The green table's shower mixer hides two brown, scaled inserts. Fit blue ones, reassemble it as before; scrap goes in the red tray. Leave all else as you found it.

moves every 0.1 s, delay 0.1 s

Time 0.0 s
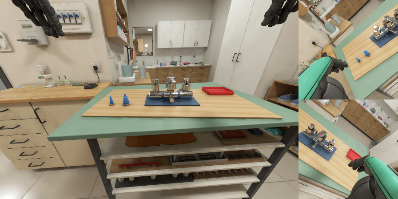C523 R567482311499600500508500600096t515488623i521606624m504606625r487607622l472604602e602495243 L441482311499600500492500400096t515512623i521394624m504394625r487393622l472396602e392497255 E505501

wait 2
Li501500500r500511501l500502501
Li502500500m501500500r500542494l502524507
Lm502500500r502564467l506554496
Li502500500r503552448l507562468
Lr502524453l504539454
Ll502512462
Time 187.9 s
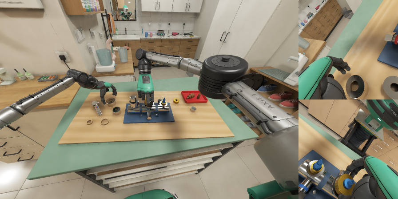C541 R500590352501600500503500400042t515517624i524574625m507574625r490540564l479539558e548533315 L439600371500600500457500410075t515498624i524409625m506409625r490460566l479461560e394556272 E489536

R500499500500555501500i498486497l500500498
R500500500500555502500m500486496r500500497l500500498e557497491
R500500500500555502500
R501499500501556502500r500500497l500501498
R501500500501556501500e549489480
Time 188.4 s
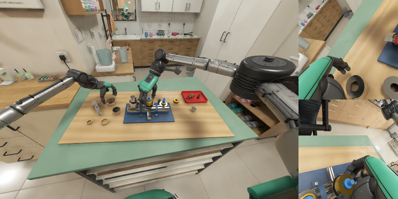C541 R500590353501600500417501444041t515517624i523574625m506574625r491540559l479539554e578531311 L439600371500600500457500410075t515498624i524409625m506409625r490460566l479461560e394556272 E489536

R501500500501555501500
R501499500500551502500r499501499l500501498
R501499500501547502500e520473485
R501499500501543501500
R501499500501540501500r500501499l500501499
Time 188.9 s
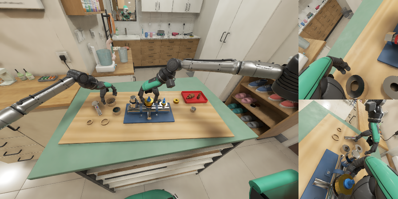C541 R499590353500600500404500528041t515518624i524574625m506574626r490540557l479541551e591521302 L439601371500600500457500410075t515498624i524409625m506409625r490460566l479461560e394556272 E489536

R501500500500537501500e500482495
R501500499500539500500e499498500
R501500499500543499500r500502499e497514506
R501500499501548500500
R501500500501551500500
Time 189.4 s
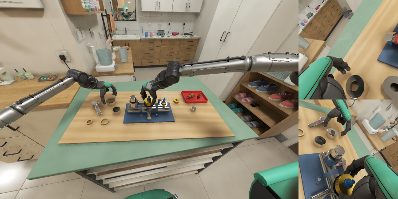C541 R500589352500600499438501579041t514518624i524574625m506575626r490542556l478542551e591518302 L439600371500600500457500410075t515498624i524409625m506409625r490460566l479461560e394556272 E489536

R500500499501554499500
R500500499501555499500
R500499500501556499500e452497518
R501499500501556499500e449494515
R501499499501554499500e449495511
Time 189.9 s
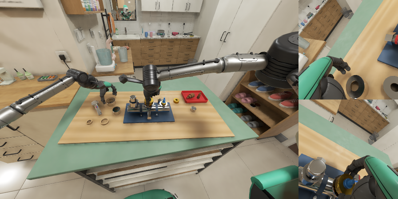C541 R500589353499600500534500594041t515518624i524574626m506574626r490543556l478542551e570518311 L439600371500600500457500410075t515498624i524409625m506409625r490460566l479461560e394556272 E489536

R500499499501550499500t502525494
R500499499500544500500t502522495i499487497m500487496
R501499499500538500500e471504503
R501499499500532500500t504524494m499485495e473495500
R500499499500528499500t505527494i498487497e473491498
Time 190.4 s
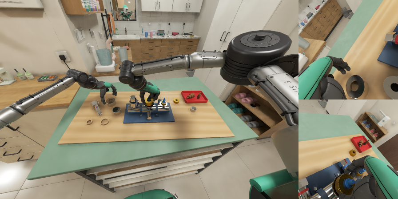C541 R500589352499600501590500543041t513518624i525573625m507574626r490543556l478542551e552519313 L439600371500600500457500410075t515498624i524409625m506409625r490460566l479461560e394556272 E489536

R500498499500526500500t507527494
R501498499500524500500i497487497e485500499
R501499499500519500500t510526494
R500499499500511500500
hold
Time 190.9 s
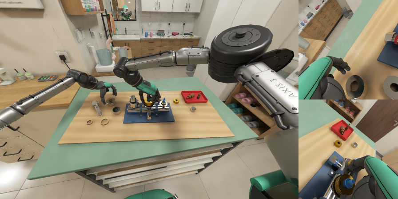C541 R500590352500600500600500506040t510518624i525573625m506574625r490543556l478542551e545519313 L439600371500600500457500410075t515498624i524409625m506409625r490460566l479461560e394556272 E489536

Rt512526494
hold
Rt512524495i497488498m500487496 Lt500498500i500501500m500501500
Rt505511499i498495499m500494499 L500507499t500492500i500507500m500507500
Rt499500500i500501500m499500500 L500517498t500487500i500512500m500512500
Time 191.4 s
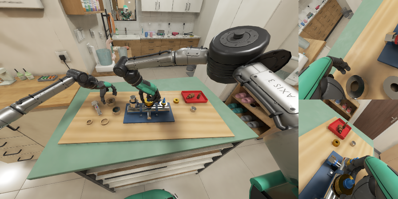C541 R500590352500600500600500506040t511518624i525573625m506574625r490543556l478542551e545519313 L439600371500600500457500410073t515497624i524409625m506409625r490460566l479461560e394556272 E489536

R500499500500500500500t499499500m500501500 L501521498t500487500i500512500m500512500
Rt500499500i500502500m500502500 L501517499t500498500i500501500m500501500
R500494500501499500500t500498500i500502500m500502500 L500509500t500494500i500502500m500502499r500500499l500500499
R500487499501499500500t500496500i500503500m500504500 Lt501488499i499505500m500504499r500500497l500500497
R500476499500493500500t502494500i499506500m500506500r500498504l500498504 L500500500t501482497i499509499m500509498
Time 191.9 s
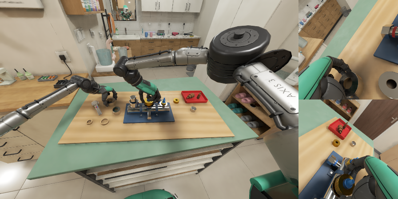C541 R500588353500600501600500507046t510515624i526576625m506577626r490543556l478542551e546518313 L439608371500600500457500410052t515486624i524419625m506419625r490460565l479461559e395559271 E489536

R501468499499486500500t504496500r500499504l500499503e509477494 Lt501484498i499509499r500500497l501500497
R506467502500473499500t504499500m500503499r500498507l501498506e518467490 Lt501483497i499511498m500509498r500500497l501499497
R513472506500461499500i499501500l500499503e534466487 Li499511499
R525480512500451499500r500500504e553476487 L500495500r500500497l500500498
R538488518499447499500r500500502l500500502e574493485 L501488500i500510499r500500497l500500498
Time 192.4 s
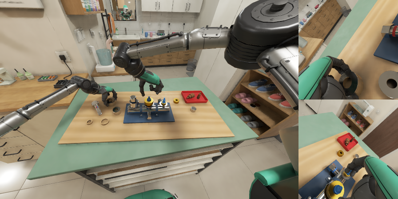C541 R503574354500600501588500548055t514511624i524582625m506582625r490540563l478539556e559505309 L439608371500600500457500410049t515484624i523420625m506421625r490460561l479460555e395559271 E489536

R546497523499445499500t501500500r500500502e583506480 L504473500
R549504524499445500500e583515473 L509460498
R546510523500446500500r500500502l500500502 L517450496m500508499r500499498l500499498
R544515522501447500500 L524450493
R540520519501450500500 L529458491
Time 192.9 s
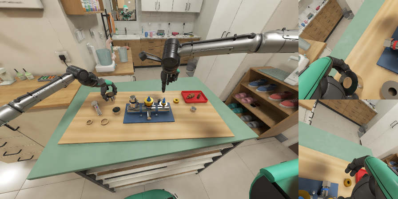C541 R522574364500600500523500597055t515512624i524582625m506582625r490541565l478539558e590509299 L442594370500600500457500409049t515484624i524420625m506421625r490460558l479460553e394554272 E489536

R535521518500455500500 L531466491r499499499l500499499
R530522516500459500500l501500500e520519485 L532472491
R526525515500461500500e511518493 L532476491e508488510
R522527513500462501500e505524500 L532479490r500498499e506492506
R519530511500463501500e500532506 L534479490e511490510
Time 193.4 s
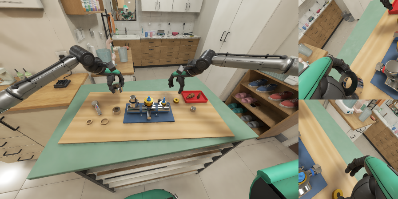C541 R540586373501600500442501581055t515512624i524582625m506582625r490541566l479539559e607524289 L459576365500600500458500409049t515484624i524420625m506421625r490458556l478458551e398547278 E489536

R516534509501463501500e494533511 L541480488e516491513
R512537507501463500500 L549480487e521490516
R506532504501472500500 L554485485e524492517
R501523501500483500500 L554491484e526494516
R500511500500493500500 L551501484500501499500e525498514
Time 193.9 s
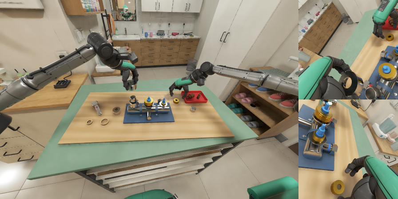C541 R546601376500600500409500540055t515512624i524582625m506582625r490541566l479539559e603535295 L479568359500600500458500409049t515484624i524420625m506421625r490457555l478458551e406544284 E489536

L546511485
L532525489
L518532494
L506532498
L502525499
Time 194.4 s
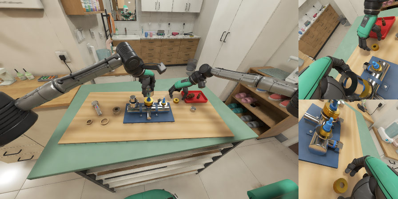C541 R546604376500600500406500535055t515512624i524582625m506582625r490541566l479539559e601537296 L498575353500600500457500410049t515484624i524420625m506421625r490457555l478458551e415546288 E489536

L500513499
L500505499
hold
hold
hold
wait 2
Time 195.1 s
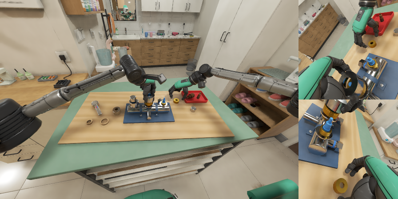C541 R546604376500600500406500535055t515512624i524582625m506582625r490541566l479539559e601537296 L498582353500600500457500410049t515484624i524420625m506421625r490457555l478458551e415550287 E489536

R499501499
L499499500
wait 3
L500500499
L500502499
L500504499500500501500
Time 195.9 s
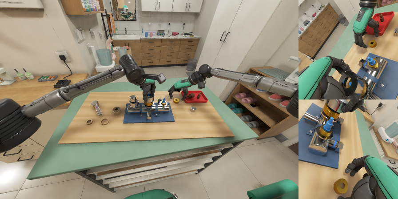C541 R546604376500600500406500535055t515512624i524582625m506582625r490541566l479539559e601537296 L498582353500600500457500410049t515484624i524420625m506421625r490457555l478458551e415550287 E489536

L500505499
L500505499
L500505499
L500505500
L500505500
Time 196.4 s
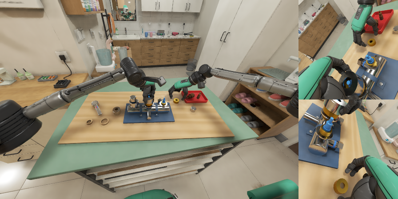C541 R546604376500600500406500535055t515512624i524582625m506582625r490541566l479539559e601537296 L498584353499600500457500410049t515484624i524420625m506421625r490457555l478458551e415551287 E489536

L500505500
L500505499
L500505499
L500505499
L500505500t502483497i498510499
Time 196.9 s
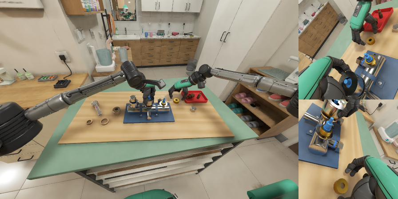C541 R546604376500600500406500535055t515512624i524582625m506582625r490541566l479539559e601537296 L498587353499600500457500410049t515484624i524420625m506421625r490457555l478458551e415552287 E489536

L500506500
L500505500
hold
hold
R501507501t500502500i500498500m500498500 Lt501486498i499508499m500507498
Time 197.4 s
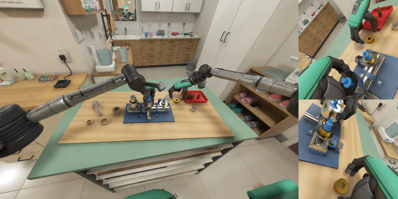C541 R546604376500600500406500535055t515512624i524582625m506582625r490541566l479539559e601537296 L498589353499600500457500410049t516484624i523420625m506421625r490457555l478458551e415553287 E489536

R501515501t500508500i500492500m500492500 L500500501500501500500t500495500i500503500m500503500
R500516500t500512500i500488500m500488500 Lt500501500i500499500m500499500
R500511500t500512500i500488500m500488500 L500499500500501500500t500501500
Rt500510500i500494500m500494500 L499500500500501500500t500501500i500498500m500498500
R500502500t500499500i500495500m500496500 L499500500500502500500t500502500i500497500m500497500
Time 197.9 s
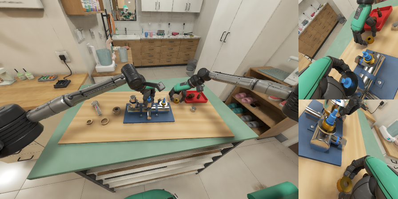C541 R546610376500600500406500535032t515523624i524570626m506570625r490541566l479539559e600539297 L498589353499600500456500410053t516487624i524419625m506420625r490457555l478458551e415553287 E489536

Rt500501499i499497499m500499499 L500500500500502500500t500505500i500495500m500495500r500501501l500500501
Rt501508498i499494499m500496499r500500498l500500498 L500498500t499506500i500495500m500495500r500502504l500501503
Rt501516496i499493498m500494498r500500497 L500492500500501500500i500498500l501503504
R500498500500499500500t502517496i499492498l500500497 L500483500r500502506l500501504e499489502
R500490500500497500500t502517496i499491498m500493498r500500497 L500472500r500500504l500501502
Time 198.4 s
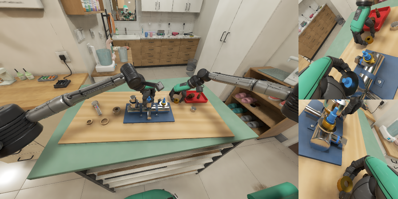C541 R546610376500600500406500535030t515523624i524568625m506568625r490541564l479539558e600539297 L498587353499600500454500411064t515493624i524414625m506414625r490459559l478460554e415552287 E489536

R500479499500492500500r500500497l501501498 L499462500r500500503l500500502
R498465498501479500500l501501498 L492454499500499500500r500500502
R495455495501465499500r500500497l501501498 L483450499r500500502l501500502
R488450491500454499500e470487522 L468455500r500500502
R483451485499448499500r499500497l500500498e462483525 L457465500r500500502l500500502
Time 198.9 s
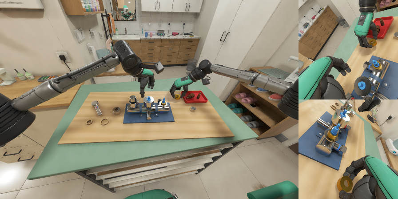C541 R545598375500600501400500509030t515524624i524568626m506568625r491541561l479540555e597537299 L495570353499600500454500411064t515493624i524414625m506414625r490459564l478461557e413544288 E489536

R476455480499445499500e457484525 L446480499500499500500l500500502
R472460475499445499500r500501497l499500498e457484521 L443493499
R467468471499445498500e458486517 L445510498499499500500
R465477468500445498500e462487514 L450523498499499500500
R465490468500444498500r499501499l500501499e464493511 L457538498499499500500
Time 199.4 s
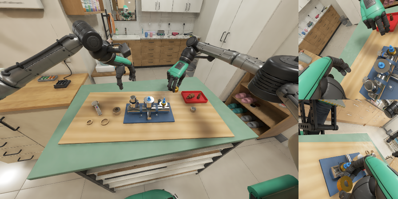C541 R532577364500600501439501421030t515524624i524568626m506568625r490541557l478541552e576529311 L468563353500600500455500411064t515493624i524414625m506414625r490459566l478461559e395544276 E489536

R468501471499445498500e465494509 L465545499500499500500
R477513479499451499500e469492507 L475551499500499500500
R487522487499459499500e475494505 L482555498
R496522495499474499500e484499503 L489552499500499500500
R499518498499487499500 L494548499
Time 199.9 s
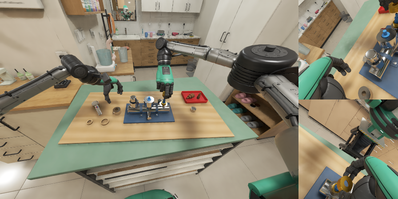C541 R521581353500600501517501402030t515524624i524568626m506568625r490542556l478542551e563526314 L453587352500600500457500410064t515493624i524414625m506414625r490459566l478461559e388554266 E489536

R500510500500496500500 L498537500
R500503500 L499525500
L500512500
L500504499
hold
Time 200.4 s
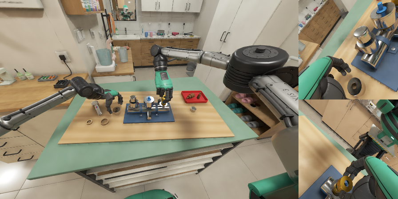C541 R520585353500600501524501403030t515524624i524568626m506568625r490542556l478542551e562527314 L452601352500600500457500410064t515493624i524414625m506414625r490459566l478461559e388558264 E489536

hold
R499500500
R498502500
R498504500
R499505500
R500505500
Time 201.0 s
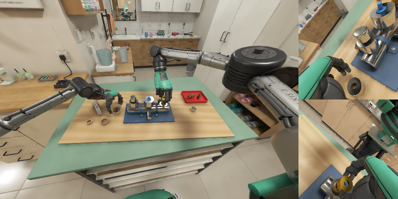C541 R520586353500600501524501403030t515524624i524568626m506568625r490542556l478542551e562527314 L452601352500600500457500410064t515493624i524414625m506414625r490459566l478461559e388558264 E489536

R500505500
R500505500
R500505499
R500505499
R501504499
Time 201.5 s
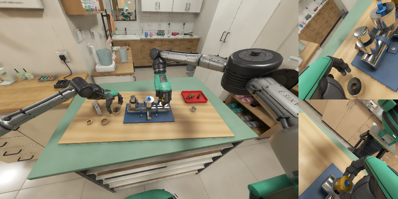C541 R520589353500600501524501403030t515524624i524568626m506568625r490542556l478542551e562529315 L452601352500600500457500410064t515493624i524414625m506414625r490459566l478461559e388558264 E489536

R501504500
R500504500
R500504500
hold
hold
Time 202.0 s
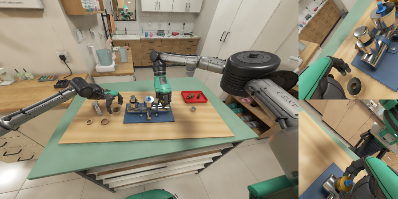C541 R520591353500600501524501403029t515523624i524568625m506568625r490542556l478542551e562530315 L452601352500600500457500410064t515493624i524414625m506414625r490459566l478461559e388558264 E489536

R500501500500514500500
R500501500500530500500e514502498
R500502501500546501500
R500502501501555501500e539501491
R500502501500560501500
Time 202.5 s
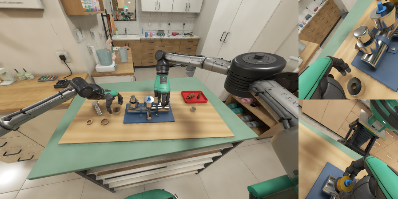C541 R520591353501600501489501401029t515523624i524568625m506568625r490542556l478542551e567531314 L452601352500600500457500410064t515493624i524414625m506414625r490459566l478461559e388558264 E489536

R501501501500561502500e553498481
R501502501500561502500
R501502500501561502500
R501502500501561501500e548494468
R501502500500560502500
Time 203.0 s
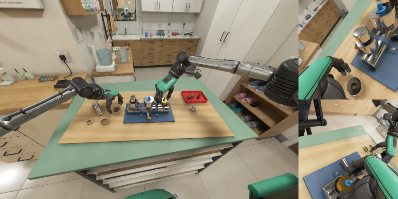C541 R520591354501600501405501468029t515523624i524568625m506568625r490542556l478542551e596529301 L452601352500600500457500410064t515493624i524414625m506414625r490459566l478461559e388558264 E489536

R501502500500554502500e529487474
R501502500500548501500
R501502500501544500500
R501502499501542501500
R500503498500540501500e506500494
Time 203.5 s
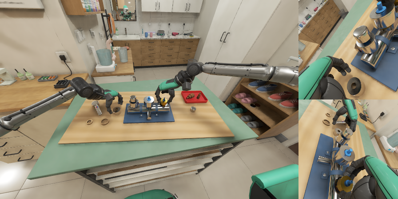C541 R520591354501600500411501545029t515524624i524568625m506568625r490542556l478542551e604524292 L452601352500600500457500410064t515493624i524414625m506414625r490459566l478461559e388558264 E489536

R500503498500541501500e502510500 Le499497501
R500503499500546500500
R500502499500551500500
R500503499500555500500
R500503499500558500500
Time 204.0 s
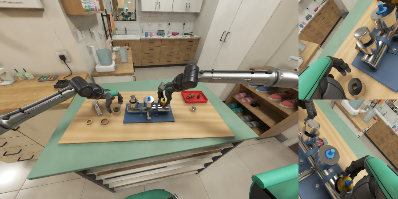C541 R520591354500600500474500597029t514524624i524568625m506568625r490542556l478542551e601525295 L452600352500600500457500410064t515493624i524414625m506414625r490459566l478461559e388557264 E489536

R500503499500560500500t505516497i498491498r500501500
R500503499500561500500e450497532
R500503498500561499500
R500502499500561499500e450502524
R500503499499561499500e451500519
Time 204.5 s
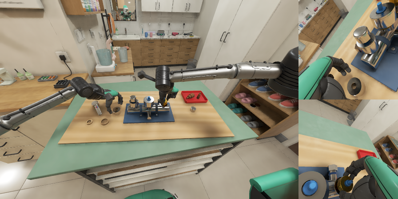C541 R520591354499600501561500579029t515524624i524568626m506568625r490543556l478542551e584524307 L452601352500600500457500410064t515493624i524414625m506414625r490459566l478461559e388557265 E489536

R500503499499560500500e451487513
R500503499500552500500e459482507
R500502499500540500500e468485504
R500502499500524500500
hold
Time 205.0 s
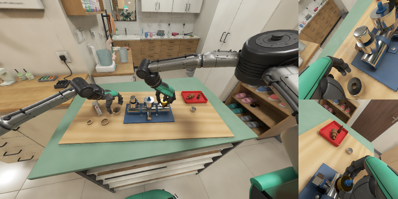C541 R520591353500600501600500495029t516524624i524568626m506568625r490543556l478542551e563518313 L452601352500600500457500410064t515493624i524414625m506414625r490459566l478461559e388557265 E489536

Rt501516496i498490497
hold
hold
R500499500500500500500
hold
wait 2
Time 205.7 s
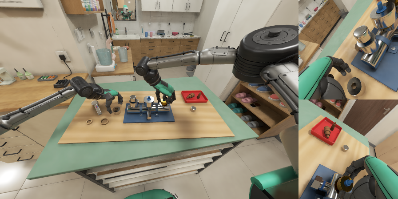C541 R520591353500600501600500491029t516524624i524568625m506568625r490543556l478542551e563518313 L452600352500600500457500410064t515493624i524414625m506414625r490459566l478461559e388557264 E489536

R500501500t501511498i499494499m500496499
R500502500499498499500t500502500i500498500m500499500
R500502500499496499500t500499500i500501500m500501500
R500501500500491500500t500499500i500501500m500501500
R500501500500477500500t500498500i500502500m500502500
R501499500500462500500t500498500i500502500m500503500
R501499500500450499500t500497500i500503500m500503500e527486490
